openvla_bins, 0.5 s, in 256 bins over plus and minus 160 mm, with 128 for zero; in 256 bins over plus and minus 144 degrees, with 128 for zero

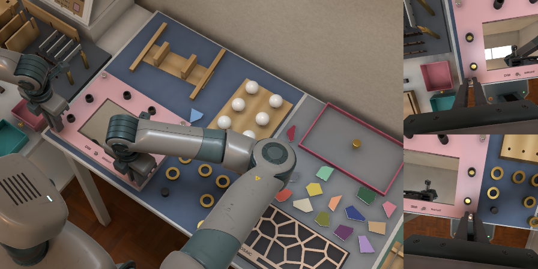R -172 117 1530, 2 47 88, 82 50 -28, 14. L -406 -27 1610, 1 47 88, 82 50 -28, 14. Base. Camera 2226, -2 -47 -88

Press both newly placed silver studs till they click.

128 126 124 128 128 128 58 128 126 124 128 128 128 58 128 128 128
